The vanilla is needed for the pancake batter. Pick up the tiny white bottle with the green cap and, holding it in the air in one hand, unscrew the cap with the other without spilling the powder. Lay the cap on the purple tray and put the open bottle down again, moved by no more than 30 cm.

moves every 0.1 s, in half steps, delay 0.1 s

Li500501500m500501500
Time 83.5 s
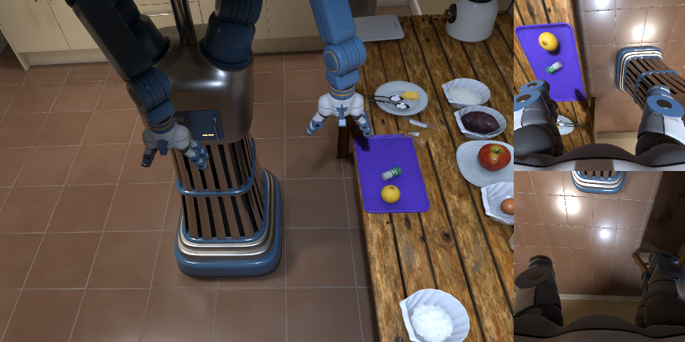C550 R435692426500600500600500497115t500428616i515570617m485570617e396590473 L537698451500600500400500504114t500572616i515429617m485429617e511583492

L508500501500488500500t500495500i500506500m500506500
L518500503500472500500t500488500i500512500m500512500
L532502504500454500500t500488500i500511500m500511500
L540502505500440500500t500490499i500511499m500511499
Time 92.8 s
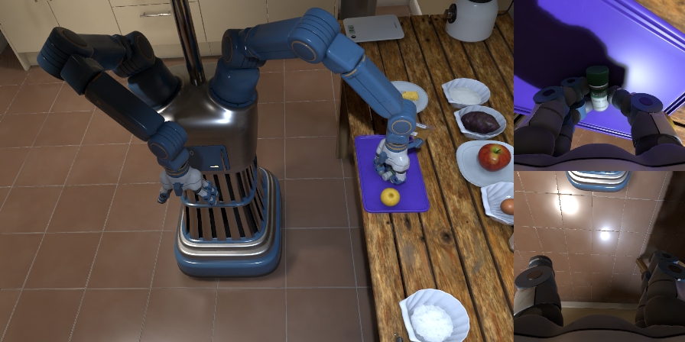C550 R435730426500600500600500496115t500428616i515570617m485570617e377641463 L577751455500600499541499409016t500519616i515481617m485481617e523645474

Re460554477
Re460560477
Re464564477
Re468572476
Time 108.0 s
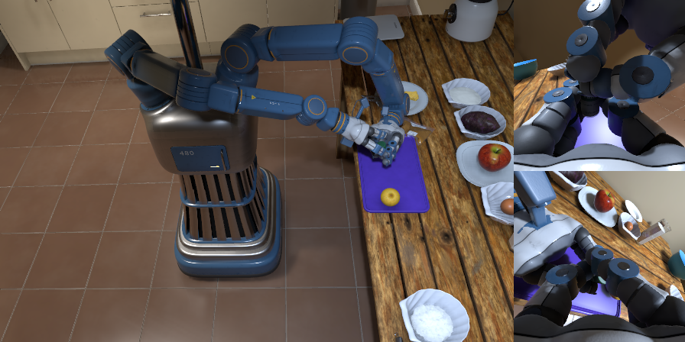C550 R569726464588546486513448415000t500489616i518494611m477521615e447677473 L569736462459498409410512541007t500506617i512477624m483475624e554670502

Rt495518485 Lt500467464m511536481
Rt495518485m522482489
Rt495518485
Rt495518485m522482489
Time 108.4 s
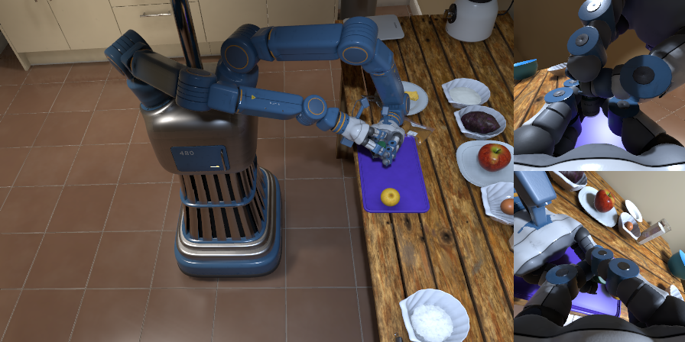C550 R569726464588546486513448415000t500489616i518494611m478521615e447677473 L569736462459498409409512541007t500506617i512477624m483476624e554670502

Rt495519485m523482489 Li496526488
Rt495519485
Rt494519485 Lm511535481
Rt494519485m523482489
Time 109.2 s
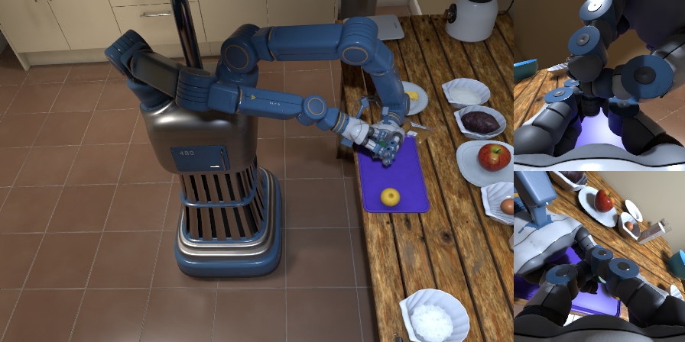C550 R569726464588546486513449415000t500489616i518494611m479521616e447677473 L569736462459498409409512541007t500506617i512477624m484476624e554670502

Rt493519484 Lm512534481
Rt493519484
Rt493519485m523482489 Li495523490
Rt493519484
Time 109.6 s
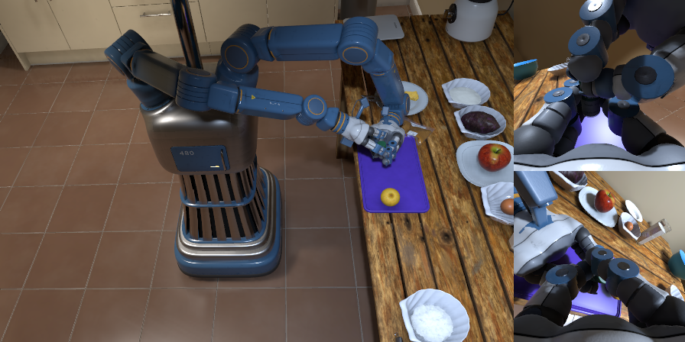C550 R569726464588546486513449415000t500489616i518494611m479522616e447677473 L569736462459498409409512541006t500506617i513478624m484477624e554670502

Rt493519484
Rt493519484 Lm512533482
Rt493519484 Li495522490
Rt493519484 Li495522491
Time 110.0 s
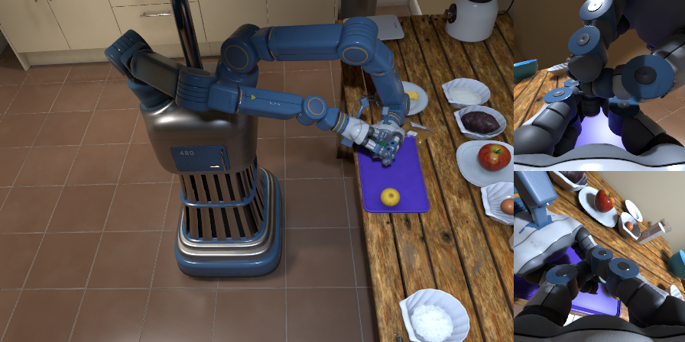C550 R569726464588546486513449415000t500489616i518494611m479522616e447677473 L569736462459498409409512541006t500506617i512477624m484477624e554670502

Rt493519484 L500496504502510500500
Rt493519484 L500496506506532502500m512532482e507512514
Rt493519484 L500496506510550503500i495522491e511526517
Rt493519484 L503496508512556503500m513532483e511536515
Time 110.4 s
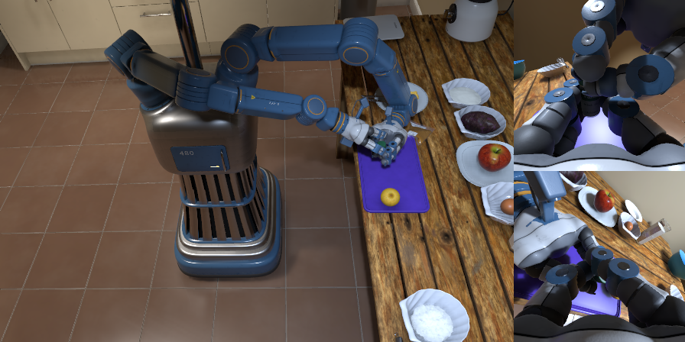C550 R568726464588546486513449415000t500489615i518494611m480523616e447677473 L569736463442501419419509558007t500506617i512476624m484477624e555673504

Rt493519485m523481488 L502498506512548503500e509538509
Rt493517487m518476484 L500498506506526502500
Rt493515488m514474483 L498500506502508500500i495522491
Rt493515488m512473482 Lt500468464
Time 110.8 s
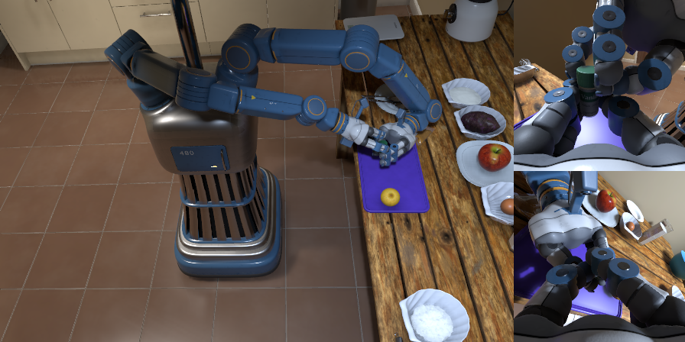C550 R568727464587547487514449415000t500491614i518494611m489528620e447677473 L569736463426503433433505574007t500505616i513476624m485474624e556678505

Rt494515489m511473483 Lm511535482
R500500500500500500500t494515489
Rt494515489m510473483
Rt494515489 Lm511536481
Rt494515489 Lm510536481
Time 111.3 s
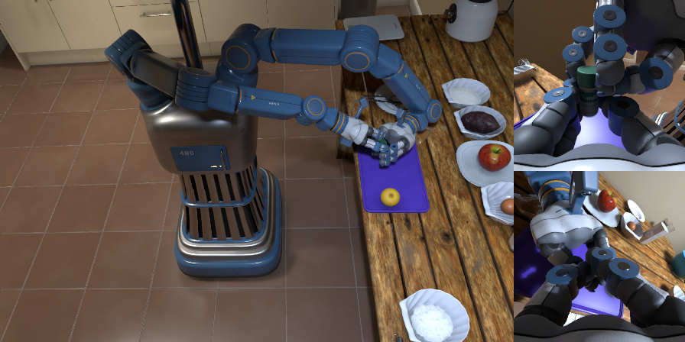C550 R568727465587547487515450415000t500491614i518494611m490528620e447677473 L569736463425504433434505575006t500504616i513477624m485474625e556678505

Rt494515489m509472483
R500500500500500500500t494515489m508472483 Li494521491m510537481
Rt495515489
Rt495515489
Rt500514489i498495495 Lm509538480
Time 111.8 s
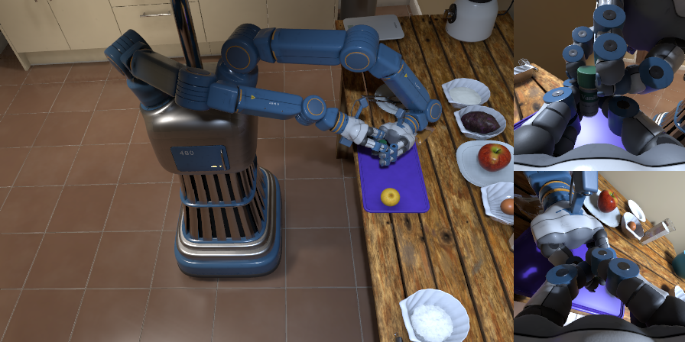C550 R568727465587547488515450414000t500491614i518494611m490528620e447677473 L569736463425504433434505575006t500504616i513477624m485473625e556678505

R500500500500500500500m507472483
Rt500514490 Li493520491
Rt500513490i498496496m506472482 Lm509538479
Lm508539479
Rt500509494i500498498m504479490 Li493521491
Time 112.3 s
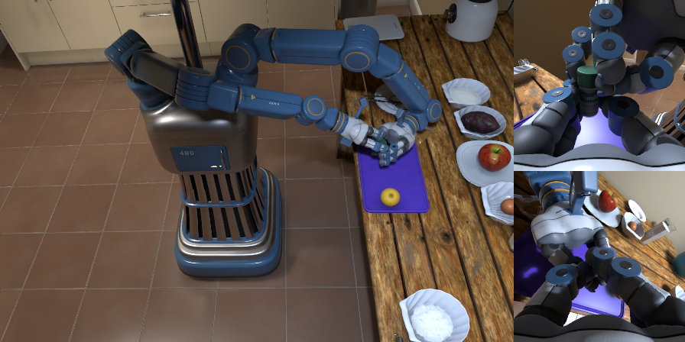C550 R568727465587547488515451414000t500491614i518494611m489528620e447677473 L569736463425504433434505575006t500504616i513478623m485474624e556678505

Rt500502499i501500499m502493498 Lm508538479
Rt500498501i501502499m501500500
Rt500497501i501506499m501501500 Li493520492
Rt500497500i500506498m502501499
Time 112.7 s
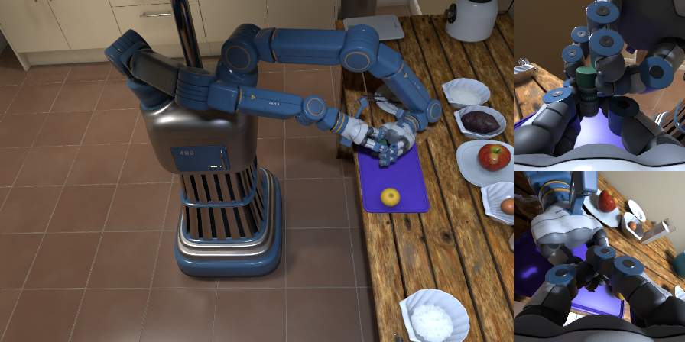C550 R568727465587547488515451414000t500490614i520495610m488530620e447677473 L569736463425504433434505575006t500504616i512477624m484475624e556678505

Rt500497500i500507501m502501499 L500498500
Rt500490500i499514504m500503498 Li494520492
R500498502t500485501i497518506m498506498
Rt500486501i497520506m497504497
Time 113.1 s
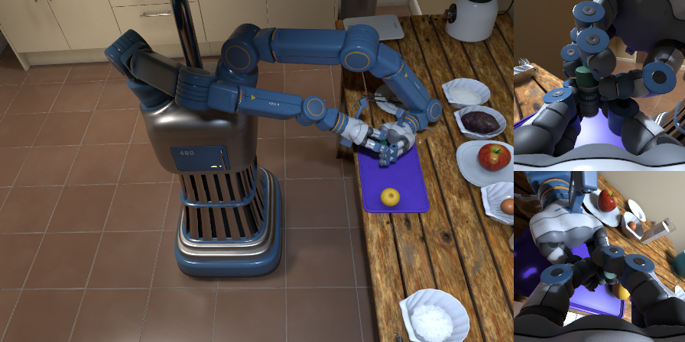C550 R568727465587547488515450414012t500484614i520504610m488533619e447677473 L569736463425504433434504575006t500504616i512476624m484475624e556678505

Rt500487501i497517505m497501498
Rt500490501i498512504m498497499
Rt500491502i498508503m499495500 Lm509537480
Rt500492502m499494500
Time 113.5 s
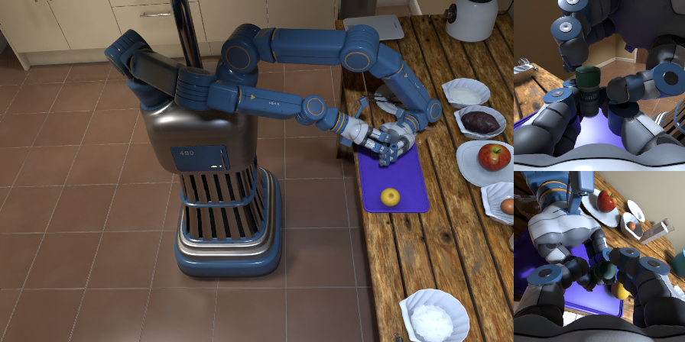C550 R568726465587547488514450414031t500475614i516522616m485534617e447676473 L569736464425504433434505575006t500504616i512476624m484475624e556678505

Rt500492503m499494501
Rm500495500
Ri500501500m500495500
Rt500493503m500497500 Li495521492
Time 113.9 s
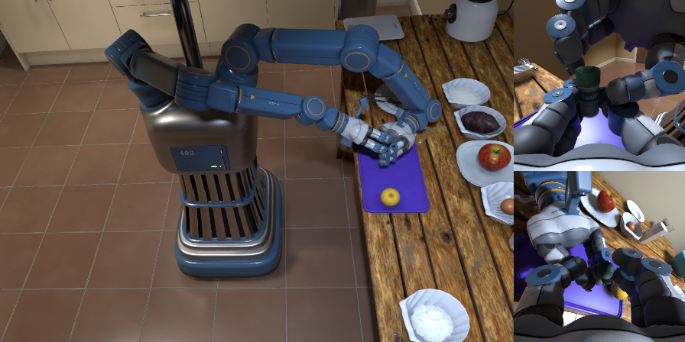C550 R568726464587547487514450414031t500473615i515525617m485528617e447676473 L569736464426504433433505575006t500504616i512476624m484475624e556678505

hold
hold
Rm500498500
hold
Rm500498499 Lm510537480
Rt500494502
Li496522492
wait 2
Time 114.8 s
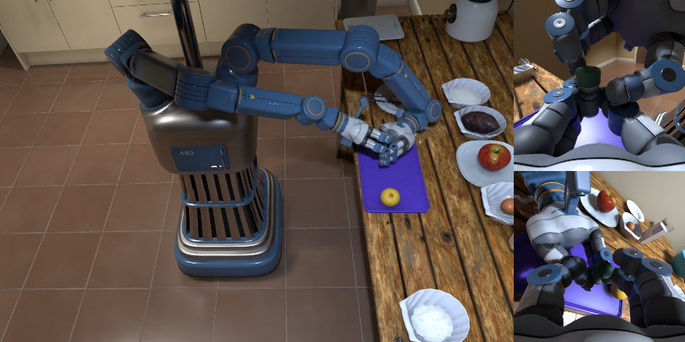C550 R568726464588547487514450414031t500472616i515525617m485526617e447676473 L569736464426504433433505575007t500504616i512475624m484475624e556679505

hold
Rt500495501
hold
hold
Rm500498500 Lm510537479
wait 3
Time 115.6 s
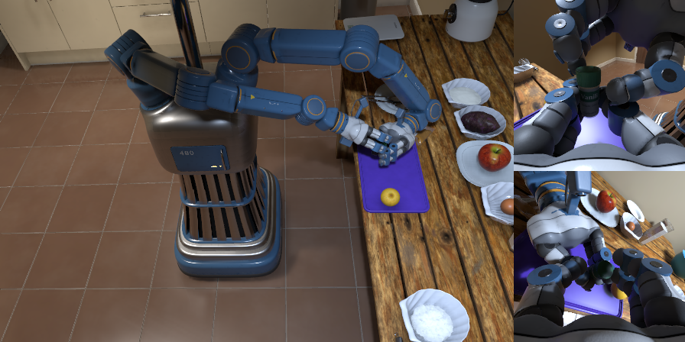C550 R568726464587547487514450414030t500473616i515525617m485526618e447676473 L569736464426504433433505575006t500504616i512475625m484476624e556679505

Li496523491
Rt500495502m500498499 Lm510536480
hold
Li497521492
Rm500498499 Li497521491
hold
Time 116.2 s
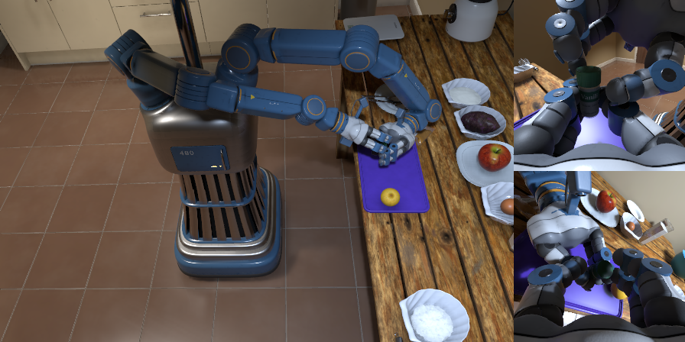C550 R568726464587547487514450414030t500473616i515525617m485526618e447676473 L569736464426504433433505575006t500504616i512476624m484476624e556679505

hold
Li497521491m510536481
hold
Li497521491
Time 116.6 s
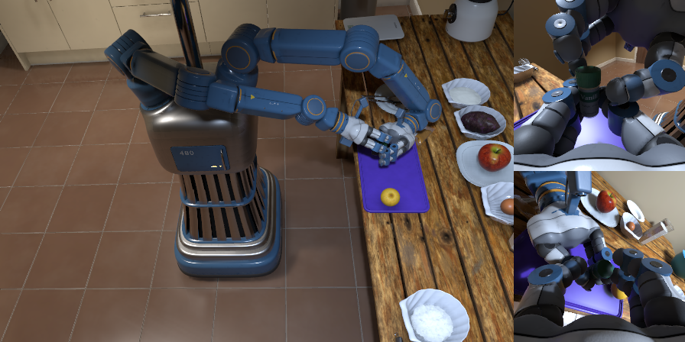C550 R568726464587547487514450414030t500473616i515525617m485525617e447676473 L569736464426504433434505575006t500504616i512477623m484475624e556679505

Rt500495501
Lm510537481
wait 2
Rt500494501 Lm510537481
hold
R494502504498500500500
R478492504494500500500 Li496521492m510537480
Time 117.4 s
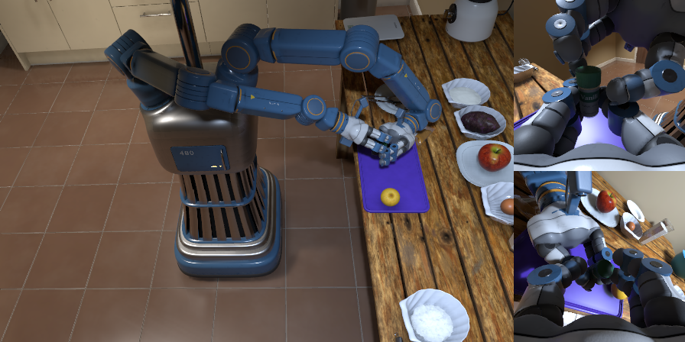C550 R568726464587547487514450415030t500473616i515525617m485525617e446677472 L569736464426504433434505575006t500504616i512477623m485474625e556678505

R464482503498502500500t500500501i500499500m501500500
R470482502510514501500t500503499i500498499m500498499 L496496498498496496500m509537480
R486488503522528502500t500509497i500494498m500495498 L492498501493490492500i496520493m509537479e501476514
R495492508532542504500t500503499i500499500m500499500 L490498503491484491500e502466526
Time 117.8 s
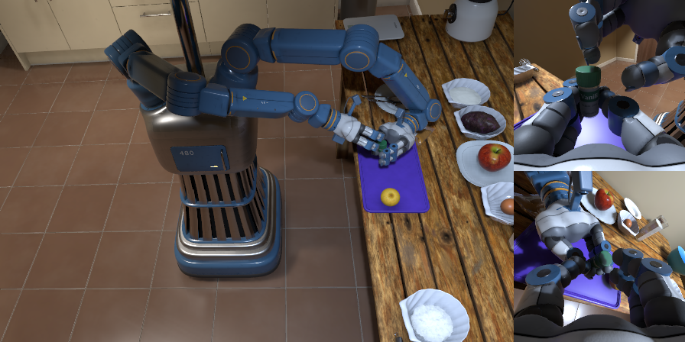C550 R562723465587547484510452413031t500471616i515525617m485525617e441676468 L569736463426504432433506574006t500504616i512476624m484475624e556677505

R493492509538550505500t500503499i500498500m500499500 L488498501489482489500e502468528
R488492507543552507500t500505498i500496499m500497499 L484498499489482489500e502470532
R490492505545552507500t500500501i500500501m500501500 L484498499489482489500
R492492503545552509500t500498501i500502501m500502501 L486496501487482489500
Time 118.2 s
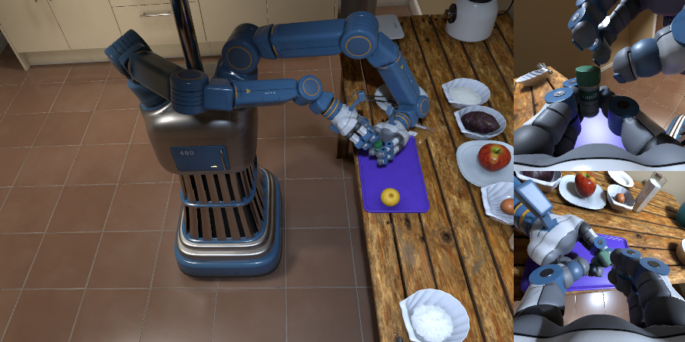C550 R561722466576557470479477405023t500477614i515522617m485522616e444676470 L566736463436504423425517564006t500504616i512474625m484476624e557670511

R490494503545550509500t500497502 L486498501487482489500
R490492501547550509500 L486498501489482489500i497522492
R490492499547548509500 L486498501489482489500
R488494497547546509500 L486498501489482489500
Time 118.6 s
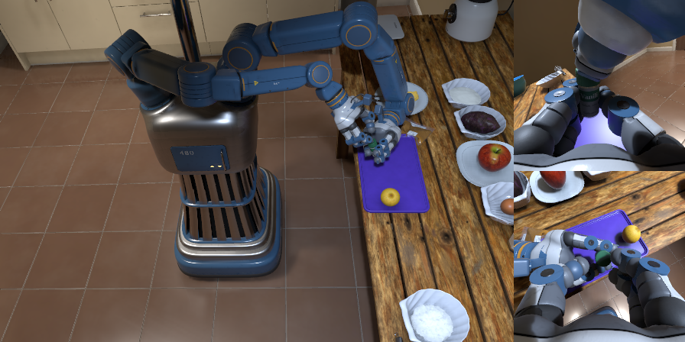C550 R559720466559573466444507417025t500475616i515523617m485524617e450675476 L563735463448501415419529551006t500504616i512475625m484476624e556666514

R488496497545544509500 L486498499489482489500m510535480
R490496497539536509500 L490498499491486491500i497522491
R494498498527524506500 L494498500494490494500
R498500498512512503500 Li497521492
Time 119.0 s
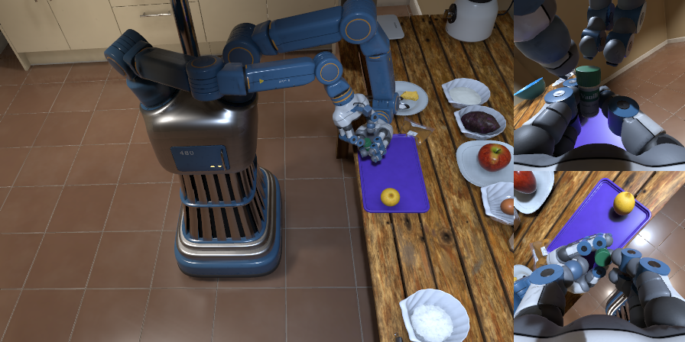C550 R556719466543587477419527447026t500475616i515523617m485524617e456675483 L560735463460498409416540536005t500504616i512476624m484476624e556663517

hold
R500498500500500500500 L498498500500500498500
hold
L500500500
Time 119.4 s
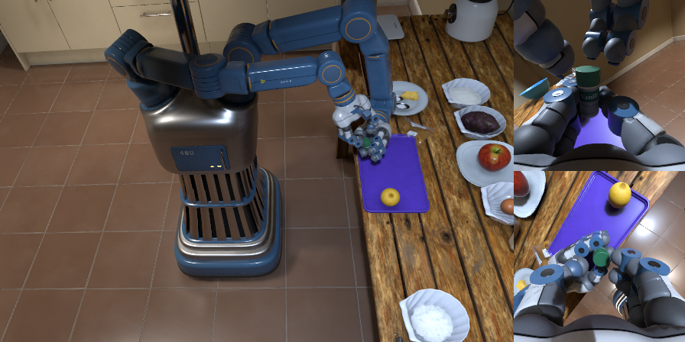C550 R556719465542588479417528451026t500475616i515523617m485524617e456676483 L559735463461497408416541535005t500504616i512476624m484476624e556663517

hold
Rt500501500i500499500
R504508498502498502500 Lm510535481
R512520493508496503500t500503499i500497499m500498500
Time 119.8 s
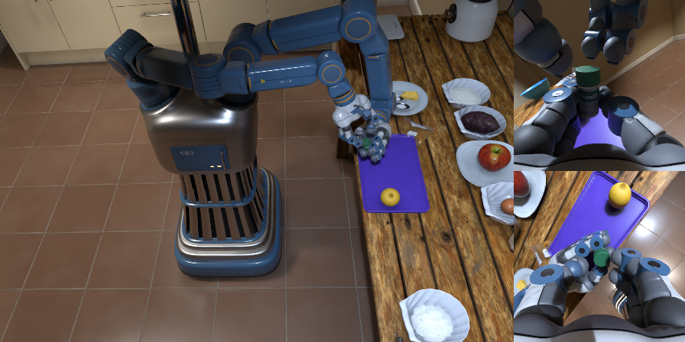C550 R556719465542588479417528451026t500475616i515523617m485524617e456676483 L560735463461498408416541535005t500504616i512476624m484476624e556663517

R514520493t500503500i500497500
R506510498t500505500i500495500m500496500 Lm510535482
R500500500502500500500m500496500
Rt500505500i500495500m500495500
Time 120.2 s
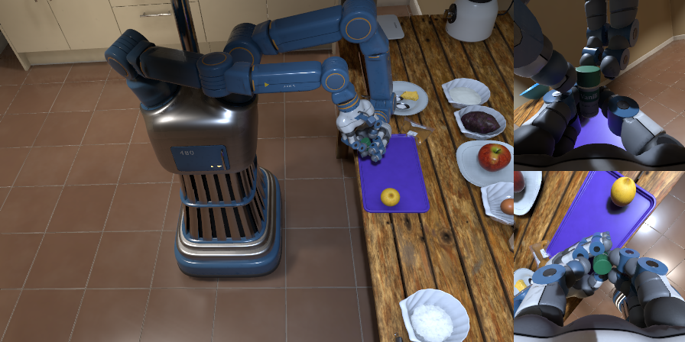C550 R558722464541590483418528450019t500479616i515520617m485522617e460678488 L560735463461498408416541535006t500504616i512476624m484475624e556663517

R500500500500500500500t500505500i500495500m500495500
Rt500501500i500495500m500501500
Rt500502499i500498499m500498499
Rt500504497i500497498m500496498
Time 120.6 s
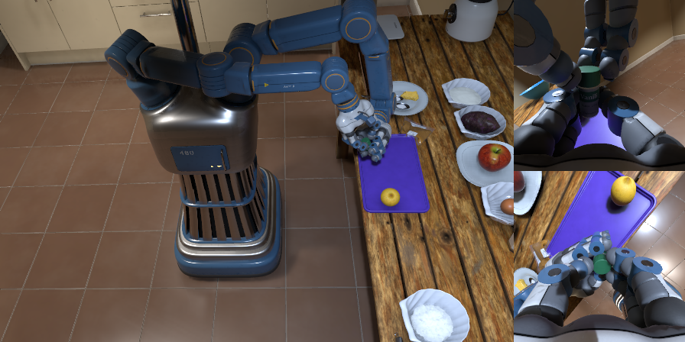C550 R558722464541590484418528451015t500481617i516516618m484520618e460678488 L560735463461498408416541535006t500504616i512476624m484474625e556663517

Rt500506496i499497497m501495497
R500500502t500504498m501496498
R500500502488476503500t500504498m501496498
R498500502469438510500 Lm509537481
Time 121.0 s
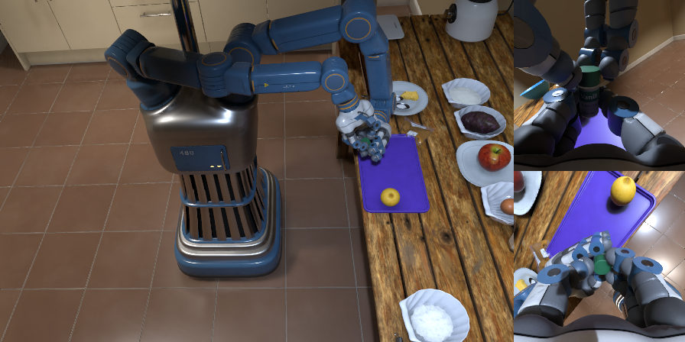C550 R558723464541590483419528449013t500482615i516516617m484519617e460678488 L559735463461498408416541535006t500504616i512476624m485474625e556663517

R498500502455414513500i499496499e491502481
R498500502451406514500t500505498m502496499
R496500502451406516500i499496498m502495498
R496500502453406515500t500506497i499495498 Lm509537480
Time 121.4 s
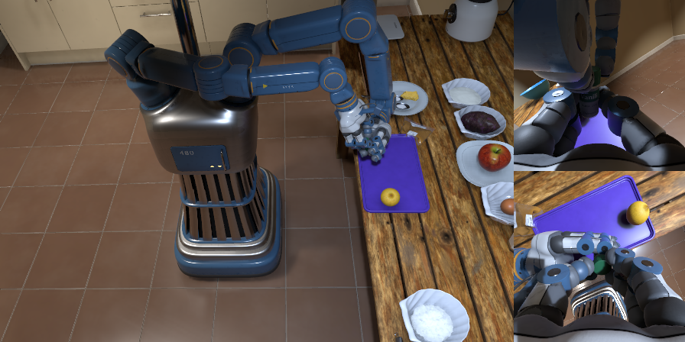C550 R558723465543588481458501409013t500482615i515516617m484519617e457678484 L560735463461498408416541535006t500504616i512476624m484474625e556663517

R498500502453406515500e487504483
R496500500453406515500
R496500500453406515500
R496500498451406514500
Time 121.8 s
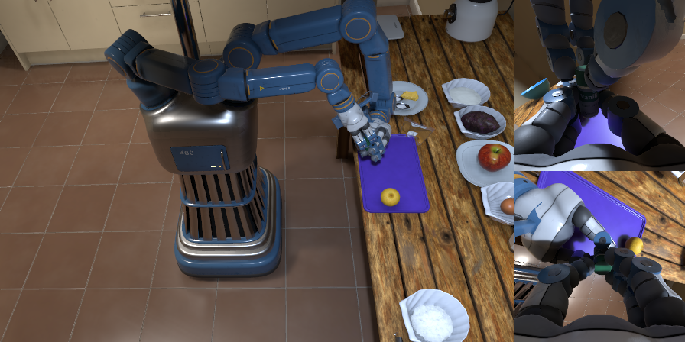C550 R557723465546587481527466410012t500483615i515516617m483519617e454678481 L560735463461498408416541535006t500504616i512476624m484475624e556663517

R498500498451406514500e491502487 Lm509536480
R498500498453406515500
R498500498453408515500m504495498 Li497522492
R498498496451406514500e500506494
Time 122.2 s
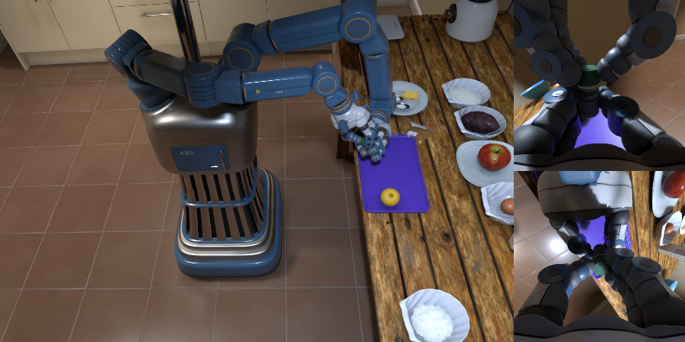C550 R556723465549586484579448466012t500483615i515515617m483519617e452678478 L560735463461498408416541535005t500504616i512476624m484476624e556663517

R500498496451406516500
R500498498453406515500
R502496498453406515500 Li497522492
R502498498451406514500i497496498 Li498523491
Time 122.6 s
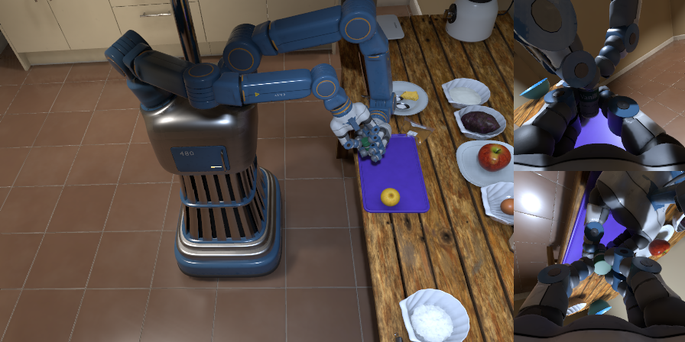C550 R556723464549586489577463552012t500483615i516515617m484519617e453679478 L560735463461497408416541535006t500504616i512475625m484476624e556663517

R502498500451406514500e509506509
R502498498451406516500
R502498500465430513500
R502500502484468505500
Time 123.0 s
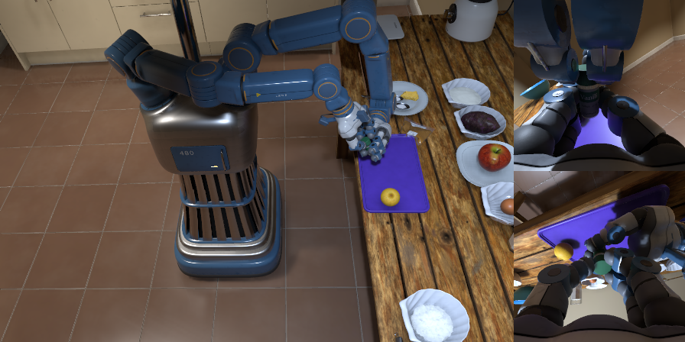C550 R556723463547588491532492594012t500483615i516515617m484519617e454679480 L560735463461497408416541535005t500504616i512476624m484476624e556663517

hold
hold
Lm510535481
hold
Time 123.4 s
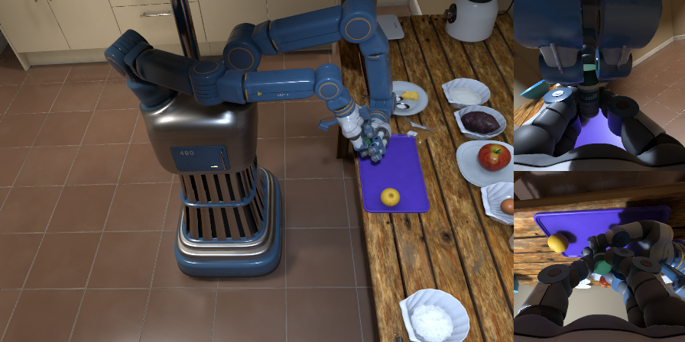C550 R556723463546588491519500598012t500483615i516515617m484519617e455679481 L560735463461497408416541535005t500504616i512476624m484476624e556663517

Rt500505498m502495498
Rt500502499i499498499m502497499
Rt500499500i500501500m500501500
hold
Rt500499500i500502500m500502500
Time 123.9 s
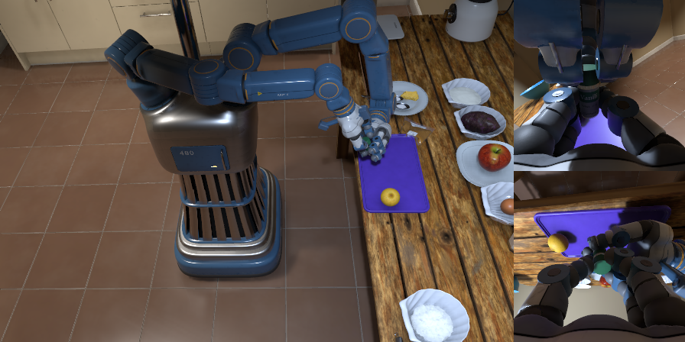C550 R556723463546588491519500598014t500481616i516516617m484519617e455679481 L560735463461497408416541535005t500504616i512476624m484476624e556663517

Rt500498500i499503500m500503500
Rt500497500i499504500m500504500 Li499522491
Rt500497499m500503500 Lm511535481
Rt500497499m500501500
Rt500499500i500502500
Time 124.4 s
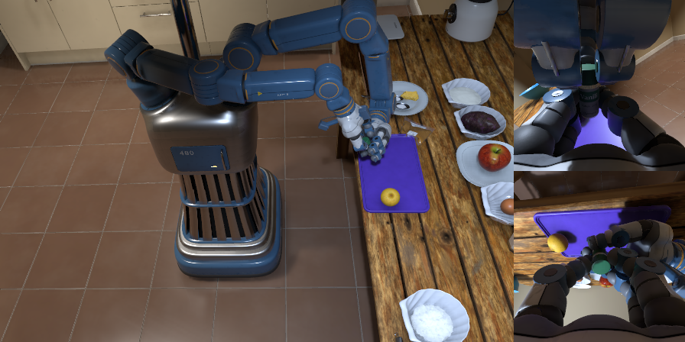C550 R557723463546588491519500598020t500478615i515519617m484522617e455679481 L559735463461497408416541535005t500504616i512477624m484476624e556663517

Ri500502500m501499500 Li498522491
R498498500512526495500t500500501i500502500
R494494500533564490500
R494494500547590487500e483502481
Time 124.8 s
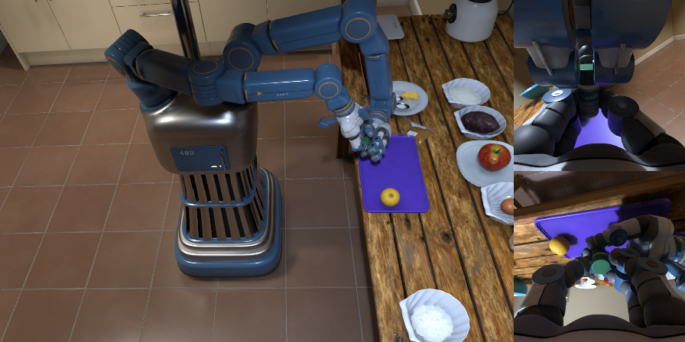C550 R556722463548587491540488591022t500477616i515521617m485522617e454678480 L560735463461498408416541535005t500504616i512477624m485475624e556663517

R496500502549598484500t500499500
R498502506549598484500
R500500504551598484500
R500498504551598484500e498500498 Lm510535481
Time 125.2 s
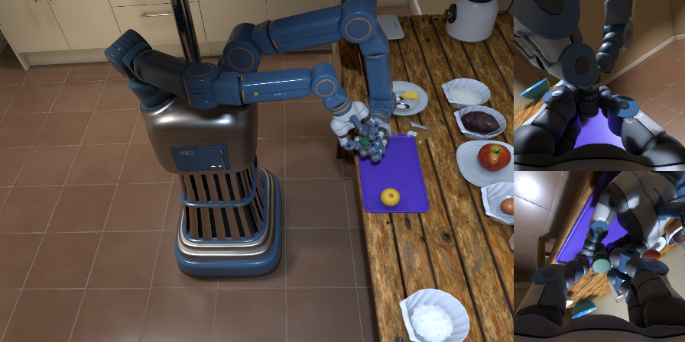C550 R556722464550586488582459541023t500477616i515522617m485522617e452678477 L560735463461498408416541535005t500504616i512477624m485475624e556663517

R500498504551598484500
R500500504551598484500
R502498504549598484500
R502500504549598484500e509502509
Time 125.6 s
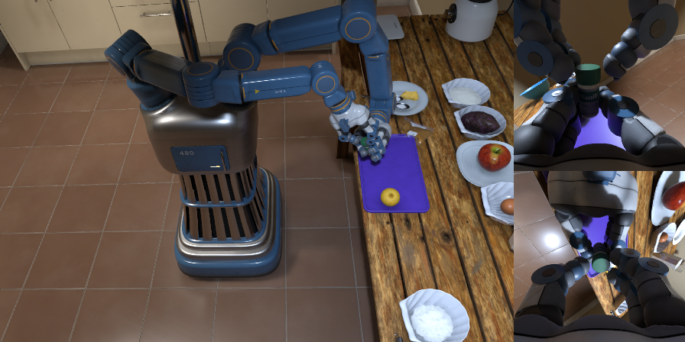C550 R556722465549586484576449460023t500476616i515522617m485522617e452677477 L560735463461498408416541535005t500504616i512477624m485475624e556663517

R504498502551598484500
R502498502551598484500
R502498500549598484500t500501500
R504500500537572487500 Li497522492
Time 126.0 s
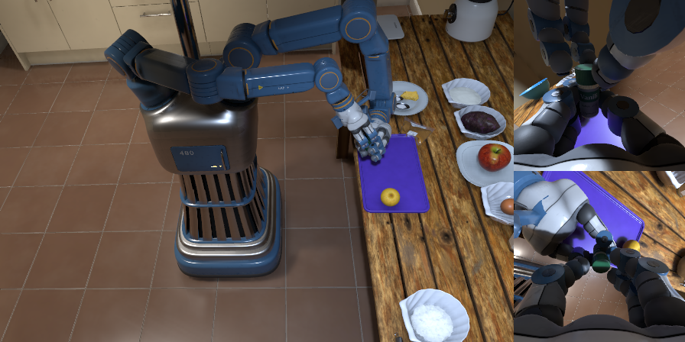C550 R556722465546587481519470407023t500476616i515522617m485522617e454677480 L560735463461498408416541535005t500504616i512477624m485475624e556663517

R504502500518532495500
R502504500t500505500i500496500m500495500 Lm510535482
Rt500505500 Li497522492
Rt500505500i500495500m500499500
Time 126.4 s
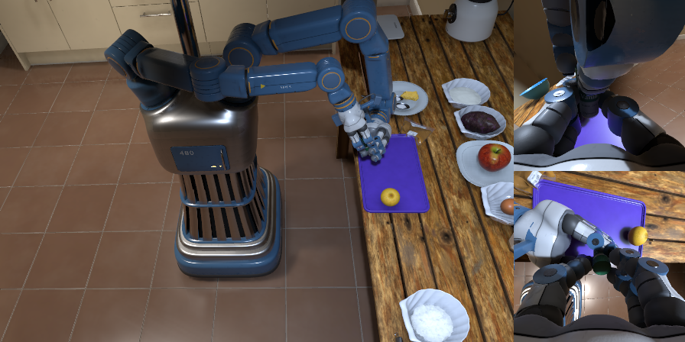C550 R557723465545587481495482402019t500479616i515521617m485520618e456677483 L560735463461498408416541535006t500504616i512475625m485475624e556663517

Rt500502500i500495500m500501500 Li497522492m509536481
Rt500500499i500495500
Ri500494501
Rt500502499i500498500m500498499 Lm509536481
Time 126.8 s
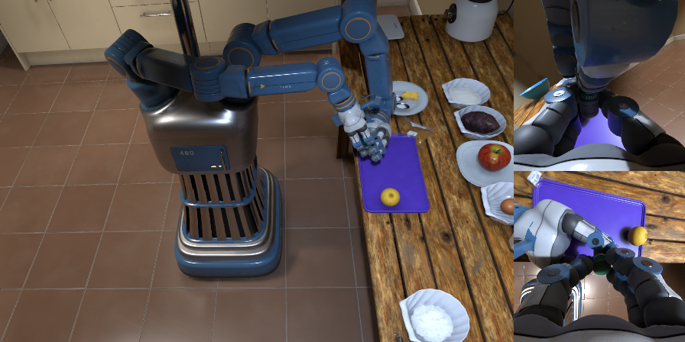C550 R557723465545587481495481402016t500480616i516516618m484521618e456677482 L560735463461498408416541535006t500504616i512475625m485475624e556663517

Rt500505498i499498498m500496498
Rt500506498i499498497m500495498
hold
R498498500486476503500e493506490
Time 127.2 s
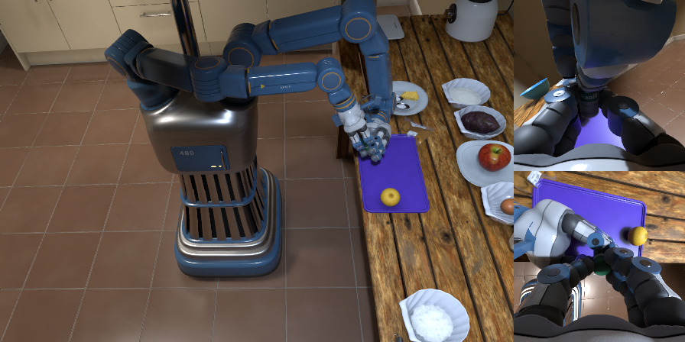C550 R557723465545587481495481402013t500482616i516515617m484520617e456677482 L559735463461498408416541535006t500504616i512475625m485475624e556663517

R498500500467436508500
R496500500453410513500m502496498
R496500498449402516500
R496500498449402516500t500505497i500497498m503496498e493504486
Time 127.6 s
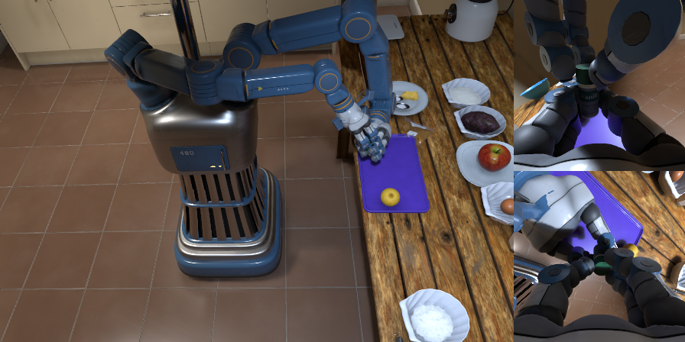C550 R556723465548586482551456426012t500482616i516515617m483519617e453677479 L559735463461498408416541535006t500504616i512475625m485475624e556663517

R498498498451402516500t500506497 Li497522491m509536480
R498498496451402516500m503495498
R498498496449402516500i499498499 Li497523491
R498498498449402516500e500506498 Li498523490
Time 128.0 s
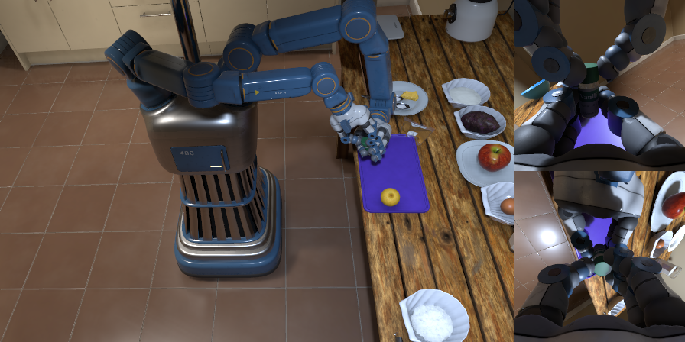C550 R556723464550586486585449489011t500483615i516514616m483519617e452678478 L560735463461498408416541535005t500504616i512476624m484476624e556663517

R500498498449402516500
R502498496449402516500 Lm509535481
R502498496449402516500 Li498524490
R502498498451402516500i497499500m504494498e509506513
